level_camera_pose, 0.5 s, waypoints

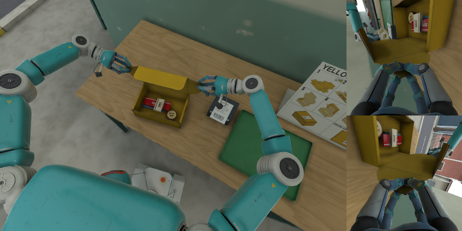R 97 634 400, -83 46 32, -12 -71 70, 7, tips 0 -9 124, 8 0 124, 0 12 124, -11 0 123. L -232 636 504, 85 47 -22, -51 70 -50, 3, tips 0 8 123, 8 0 123, 0 -8 123, -8 0 124. Base. Camera 1632, -3 92 38, 100 4 0
R524658350417546532488429570007t500500500i500500500m500500500r500500500 L442659376585547478449570450003t500500500i500500500m500500500r500500500 B500500500

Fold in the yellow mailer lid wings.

R525658350417546532488429570000t500515491i481500486m500477487r523500487 L442659376585547478449570450000t500487493i481500487m500520489r520500487 B500500499
